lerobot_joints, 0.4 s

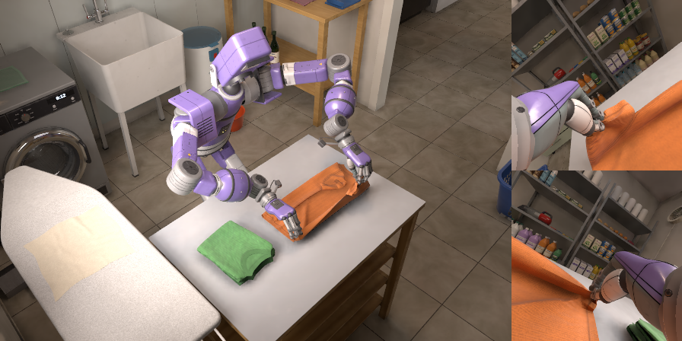R joints -55 136 55 118 -7 -77 123, 610 -160 865, 64 0 -77, 76 -14 63, 0, tips 14 41 125, 22 52 126, 2 51 125, -12 47 122. L joints 139 45 -115 107 42 -51 79, 636 148 923, 28 0 -96, -95 11 -28, 0, tips 15 -36 125, 22 -49 125, 5 -48 126, -13 -47 122. Torso joints 339. Base. Camera 1299 -953 2102, -56 49 -67, 69 73 -3
{"right_j1.pos": -55.0, "right_j2.pos": 135.5, "right_j3.pos": 55.4, "right_j4.pos": 117.9, "right_j5.pos": -7.0, "right_j6.pos": -76.5, "right_j7.pos": 122.9, "right_grip.pos": 0, "right_thumb_x.pos": 13.8, "right_thumb_y.pos": 40.7, "right_thumb_z.pos": 124.9, "right_index_x.pos": 22.2, "right_index_y.pos": 51.6, "right_index_z.pos": 126.1, "right_middle_x.pos": 2.1, "right_middle_y.pos": 51.0, "right_middle_z.pos": 125.4, "right_ring_x.pos": -12.1, "right_ring_y.pos": 47.3, "right_ring_z.pos": 121.6, "left_j1.pos": 138.8, "left_j2.pos": 45.4, "left_j3.pos": -115.2, "left_j4.pos": 107.2, "left_j5.pos": 41.9, "left_j6.pos": -51.4, "left_j7.pos": 79.2, "left_grip.pos": 0, "left_thumb_x.pos": 14.9, "left_thumb_y.pos": -36.2, "left_thumb_z.pos": 125.1, "left_index_x.pos": 21.9, "left_index_y.pos": -48.9, "left_index_z.pos": 125.2, "left_middle_x.pos": 4.6, "left_middle_y.pos": -48.5, "left_middle_z.pos": 126.5, "left_ring_x.pos": -12.7, "left_ring_y.pos": -46.9, "left_ring_z.pos": 121.8, "t1.pos": 339.2, "forward.pos": 0.0, "left.pos": 0.0, "turn_left.pos": 0.0}

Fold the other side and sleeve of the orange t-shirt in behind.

{"right_j1.pos": -54.9, "right_j2.pos": 135.2, "right_j3.pos": 55.4, "right_j4.pos": 118.7, "right_j5.pos": -7.6, "right_j6.pos": -77.3, "right_j7.pos": 122.8, "right_grip.pos": 0, "right_thumb_x.pos": 20.0, "right_thumb_y.pos": 78.3, "right_thumb_z.pos": 105.0, "right_index_x.pos": 18.3, "right_index_y.pos": 28.2, "right_index_z.pos": 115.2, "right_middle_x.pos": 4.8, "right_middle_y.pos": 39.9, "right_middle_z.pos": 119.2, "right_ring_x.pos": -12.1, "right_ring_y.pos": 47.6, "right_ring_z.pos": 121.7, "left_j1.pos": 138.0, "left_j2.pos": 50.1, "left_j3.pos": -115.4, "left_j4.pos": 117.7, "left_j5.pos": 30.1, "left_j6.pos": -56.6, "left_j7.pos": 87.0, "left_grip.pos": 0, "left_thumb_x.pos": 19.9, "left_thumb_y.pos": -74.6, "left_thumb_z.pos": 105.4, "left_index_x.pos": 18.1, "left_index_y.pos": -27.8, "left_index_z.pos": 114.5, "left_middle_x.pos": 5.0, "left_middle_y.pos": -36.3, "left_middle_z.pos": 119.3, "left_ring_x.pos": -12.7, "left_ring_y.pos": -47.6, "left_ring_z.pos": 121.8, "t1.pos": 336.4, "forward.pos": 0.0, "left.pos": 0.0, "turn_left.pos": 0.0}
